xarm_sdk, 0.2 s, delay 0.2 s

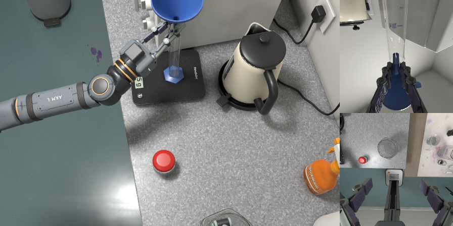R 612 -35 441, 0 0 -100, 0 -100 0, 106. L 652 512 294, 84 48 26, -50 87 0, 17. Camera 524 1 1060, 8 35 -93, 98 -21 1
right.set_servo_cartesian([611.8, -35.3, 441.0, 179.9, 0.0, 0.0])
right.set_gripper_position(850)
left.set_servo_cartesian([651.7, 511.7, 294.1, 0.5, 74.9, 30.6])
left.set_gripper_position(135)

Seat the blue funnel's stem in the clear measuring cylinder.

right.set_servo_cartesian([611.7, -35.3, 441.1, 179.9, 0.0, 0.0])
left.set_servo_cartesian([652.2, 512.4, 290.4, 0.5, 75.0, 30.5])
left.set_gripper_position(219)
